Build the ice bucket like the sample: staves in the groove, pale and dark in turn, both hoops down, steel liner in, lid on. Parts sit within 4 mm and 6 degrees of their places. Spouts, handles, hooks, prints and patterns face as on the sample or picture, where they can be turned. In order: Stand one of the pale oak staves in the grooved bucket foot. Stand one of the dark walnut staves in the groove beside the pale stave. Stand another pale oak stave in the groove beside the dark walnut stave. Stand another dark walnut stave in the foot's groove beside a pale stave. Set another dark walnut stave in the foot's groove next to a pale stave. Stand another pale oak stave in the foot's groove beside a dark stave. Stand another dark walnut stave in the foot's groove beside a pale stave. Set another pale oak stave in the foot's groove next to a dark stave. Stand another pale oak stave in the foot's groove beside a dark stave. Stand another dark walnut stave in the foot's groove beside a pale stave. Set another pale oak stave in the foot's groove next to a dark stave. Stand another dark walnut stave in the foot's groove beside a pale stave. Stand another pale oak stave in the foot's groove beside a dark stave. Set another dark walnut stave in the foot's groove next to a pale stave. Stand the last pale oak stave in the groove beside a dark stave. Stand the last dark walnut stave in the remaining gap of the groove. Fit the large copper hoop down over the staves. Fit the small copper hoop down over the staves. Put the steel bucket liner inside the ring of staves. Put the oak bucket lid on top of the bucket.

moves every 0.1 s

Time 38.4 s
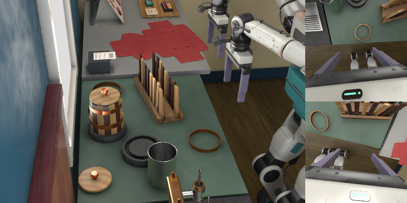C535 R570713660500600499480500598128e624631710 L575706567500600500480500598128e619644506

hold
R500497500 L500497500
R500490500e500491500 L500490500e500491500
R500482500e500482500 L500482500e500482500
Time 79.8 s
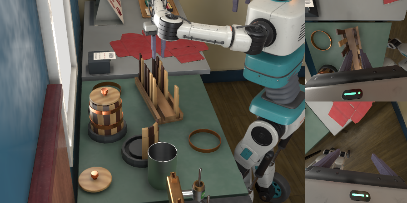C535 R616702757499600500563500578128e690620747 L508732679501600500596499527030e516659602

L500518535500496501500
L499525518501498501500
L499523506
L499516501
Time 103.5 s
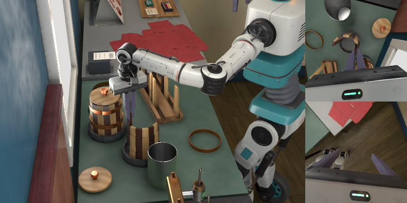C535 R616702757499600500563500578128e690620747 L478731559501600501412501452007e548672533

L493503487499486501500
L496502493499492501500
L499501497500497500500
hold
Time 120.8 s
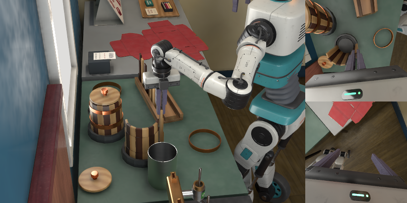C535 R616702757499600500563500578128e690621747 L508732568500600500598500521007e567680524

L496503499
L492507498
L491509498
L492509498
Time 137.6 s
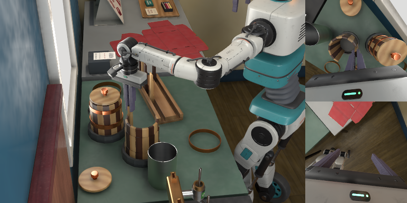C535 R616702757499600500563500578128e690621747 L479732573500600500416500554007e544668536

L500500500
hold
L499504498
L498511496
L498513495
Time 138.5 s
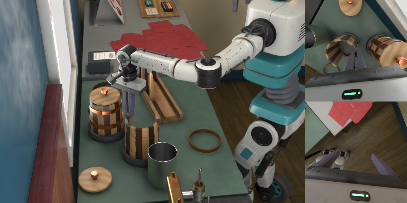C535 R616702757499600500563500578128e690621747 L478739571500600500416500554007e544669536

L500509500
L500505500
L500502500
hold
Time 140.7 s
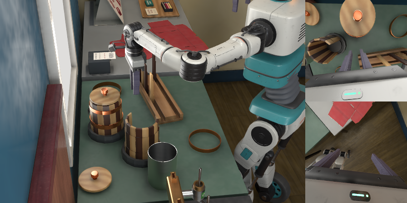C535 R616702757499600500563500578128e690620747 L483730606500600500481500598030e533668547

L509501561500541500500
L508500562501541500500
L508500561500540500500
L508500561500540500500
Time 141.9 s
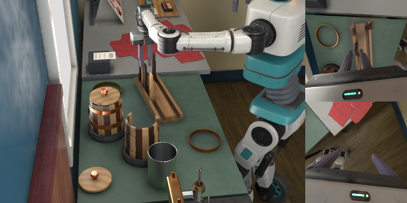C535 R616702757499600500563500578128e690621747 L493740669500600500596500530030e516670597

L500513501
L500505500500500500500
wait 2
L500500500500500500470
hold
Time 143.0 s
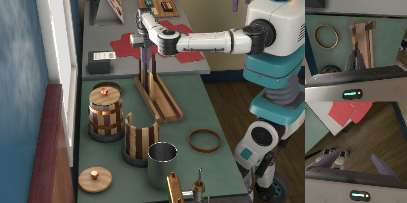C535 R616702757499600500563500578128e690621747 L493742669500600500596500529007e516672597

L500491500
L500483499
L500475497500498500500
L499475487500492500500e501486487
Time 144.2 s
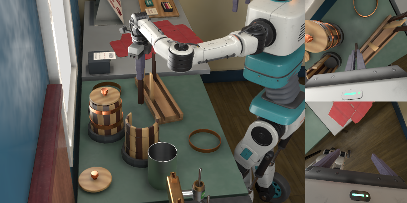C535 R616702757499600500563501578128e690621747 L488730628499600501543500590007e525668559

L493500442500467500500
L493499442500467500500
L493499442500466499500
L495500446499468500500
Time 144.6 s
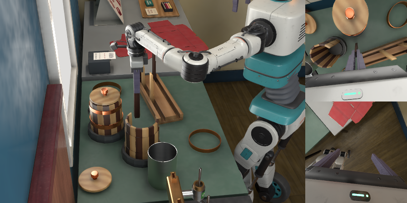C535 R616702757499600500563501578128e690621747 L484730599500600501485499599007e536668544

L497501453499473500500
L499502461499478500500
L500503469500482500500
L501504477500486500500
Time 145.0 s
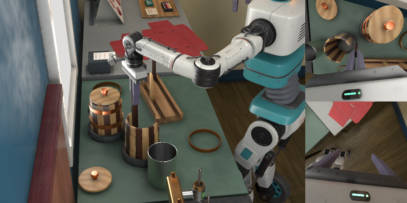C535 R616702757499600500563500578128e690621747 L483731581500600501451500587007e544668536

L502503484499490500500
L501502491499495500500
L501501497500498500500
L500500499
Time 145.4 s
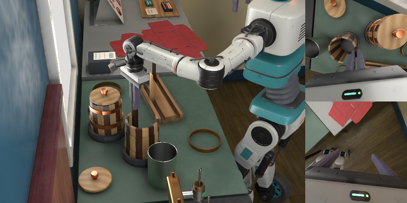C535 R616702757499600500563500578128e690620747 L484732576500600500443500582007e546668534

hold
hold
L497507499
L495514497
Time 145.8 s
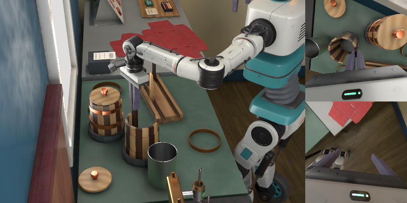C535 R616702757499600500563500578128e690620747 L483732576500600500443500582007e546668535

L496514497
L499510499
L500509500
L500511500
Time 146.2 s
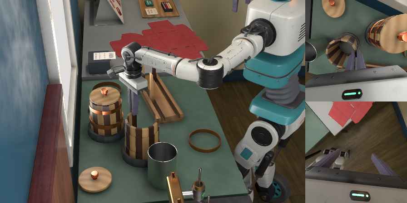C535 R616702757499600500563500578128e690620747 L482738575500600500443500582007e545668535

L500510500
L500507500
L500503500
L500501500
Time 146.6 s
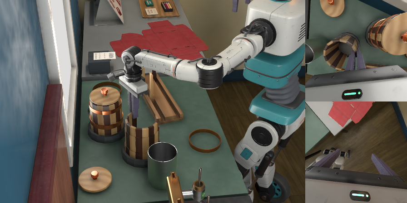C535 R616702757499600500563500578128e690620747 L482742575500600500443500582007e545668535

hold
hold
L500500500500500500523
hold
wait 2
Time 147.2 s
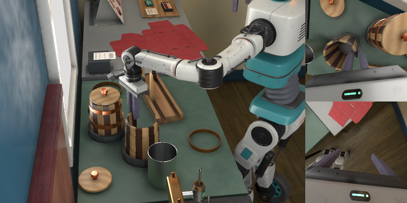C535 R616702757499600500563500578128e690620747 L482742575500600500443500582029e545668535

hold
hold
L500499500
L500494500
L500487500500501500500
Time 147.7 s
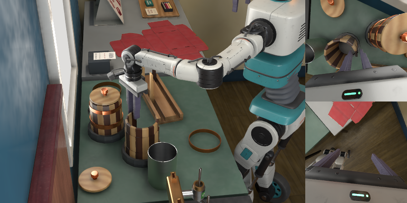C535 R616702757499600500563500578128e690620747 L482740575500600500443500582030e545668535

L501478504500503500500
L503472511500508500500
L506480527500520500500
L509491542500531500500
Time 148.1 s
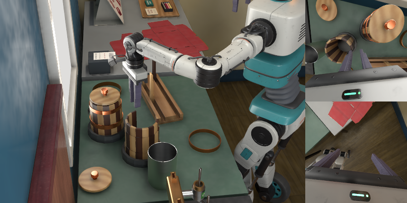C535 R616702757499600500563500578128e690620747 L484730584499600501462499593030e544668536

L512498551500538500500
L513500555500540500500
Re499500500 L513500556500541500500e476498525
L512500556500541499500
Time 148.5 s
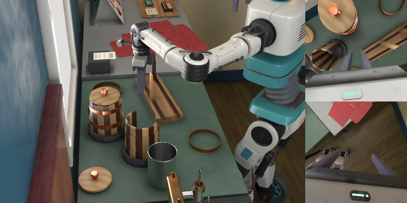C535 R616702757499600500563500578128e690620747 L490730608500600500523500597030e535668545

L512499556500541500500
L513501555500541500500
L512500555500541500500
L512501554501540500500
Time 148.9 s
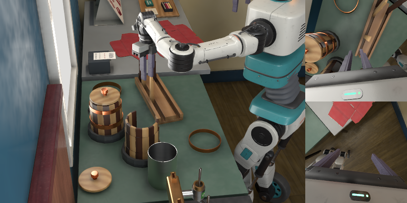C535 R616702757499600500563500578128e690620747 L496730632500600499577500564030e524668560

L511505548501536500500
L509510540500530500500e487501531
L506519526500519500500e492502521
L503525512501509500500
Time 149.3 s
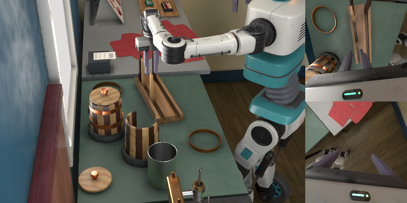C535 R616702757499600500563500578128e690620747 L499737647500600499595500531030e519668574

L501522503501503500500
L500515500
L500508500
hold
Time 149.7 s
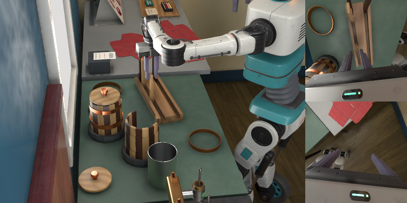C535 R616702757499600500563500578128e690620747 L500742647500600500596500529030e519671575

hold
hold
L500500500500500500470
hold
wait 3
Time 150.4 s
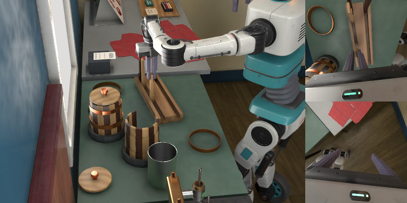C535 R616702757499600500563500578128e690620747 L500742647500600500596500530008e519671575

hold
hold
hold
L500497500
L500491500
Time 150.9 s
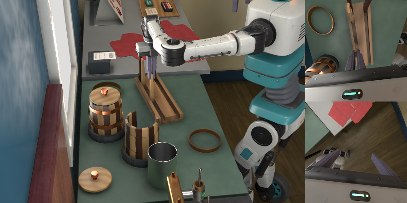C535 R616702757499600500563500578128e690620747 L500742647500600500596500530007e519671575

L500484500
L500477500
L499476492500495500500
L497483478500487500500
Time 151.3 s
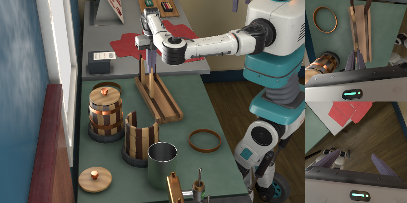C535 R616702757499600500563500578128e690620747 L499732645500600500594500535007e519668573

L496491464500479500500
L495496452500472499500
L495498446500467499500
L495499444500466500500
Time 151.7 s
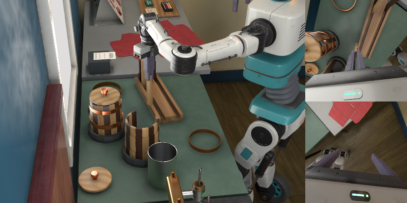C535 R616702757499600500563500578128e690620747 L497730626500600501574499568007e526668557

L494499443499466500500
L493499443499466499500
L494499445500467500500
L495499448500468500500
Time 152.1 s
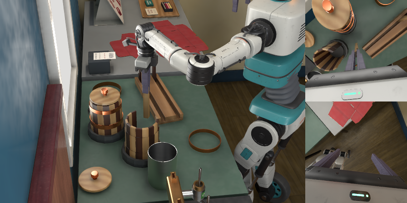C535 R616702757499600500563501578128e690620747 L494730599500600501524499597007e539668541

L495500454499472500500
L494502463499478500500
L493503471499482500500
L493503475500484500500
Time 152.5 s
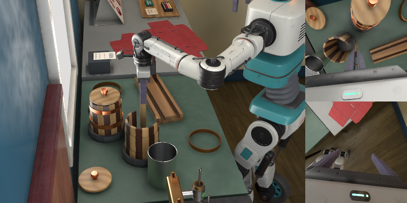C535 R616702757499600500563500578128e690620747 L491731583500600500491500600007e547668534

L494503480500487500500
L496503485499491500500e504503496
L497502492499495500500e502503498
Le500501500
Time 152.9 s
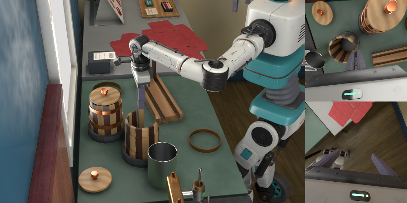C535 R616702757499600500563500578128e690621747 L489732577500600500479500598007e549668532

hold
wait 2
L500500500
L498504500
L495512499
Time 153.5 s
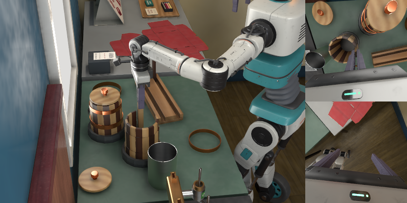C535 R616702757499600500563500578128e690621747 L489732578500600500479500598007e549668533

L495515499
L497511500
L499509500
L500510500
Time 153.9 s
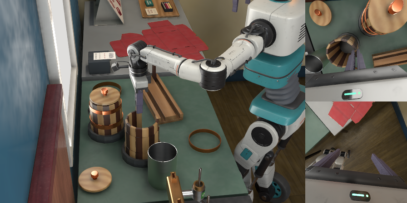C535 R616702757499600500563500578128e690621747 L487738577500600500479500598007e548668533

L500510500
L500509500
L500506500
hold
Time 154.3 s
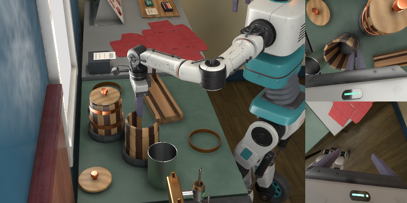C535 R616702757499600500563500578128e690621747 L487742577500600500479500598007e548668533

hold
L501500500500500500523
hold
L500500500
hold
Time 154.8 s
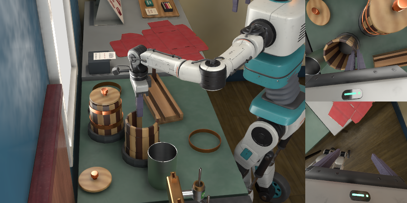C535 R616702757499600500563500578128e690621747 L487742577500600500479500598009e548668533

hold
hold
L500499500
L500494500
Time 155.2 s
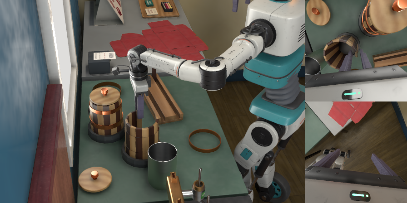C535 R616702757499600500563500578128e690621747 L487741577500600500479500598030e548668533

L500487500
L500479502
L501474505500502500500
L502480515500506500500
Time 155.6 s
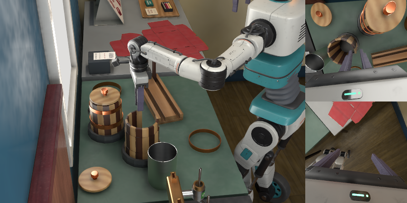C535 R616702757499600500563500578128e690621747 L488732579500600500481500598030e548668533

L503490526500509500500
L504497539500514500500
L506499550500518500500
L507500557500520500500e473499526
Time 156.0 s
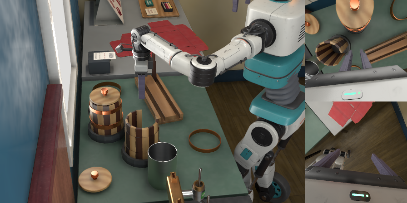C535 R616702757499600500563500578128e690621747 L490730598500600500504500600030e540669539

Re500497500 L507500559500521500500e471497530
L508501560500522499500e472498534
L507500560501522500500e472499539
L507500560501522500500e475498540
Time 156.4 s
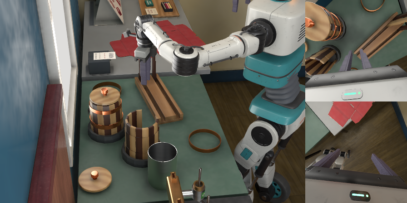C535 R616702757499600500563500578128e690620747 L494731624500600500537500593030e527668555

L507499560501522500500e476497545
L507499560500521500500
L508500559500521500500
L508501559501522500500
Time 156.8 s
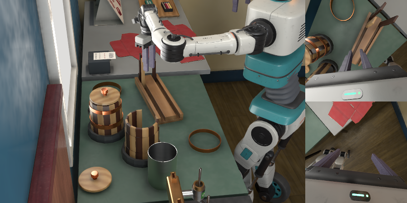C535 R616702757499600500563500578128e690620747 L497730651501600499566500575030e518667576

L507500560501522500500
L507499560501521501500e494498555
L507500560501521501500e499496555
L507500557501521500500
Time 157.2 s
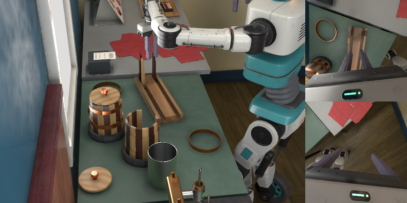C535 R616702757499600500563500578128e690620747 L501730677500600500587500550030e516666601

L506500552501519500500
L505504541501515501500
L503511529501510501500
L501519517501506501500
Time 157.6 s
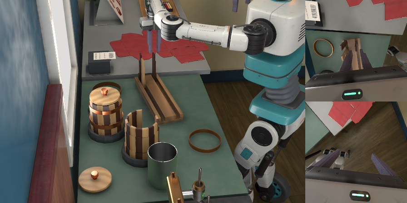C535 R616702757499600500563500578128e690620747 L503733694500600500595500531030e519668620

L500524507
L499522502
L500516501500500500500
L500508500
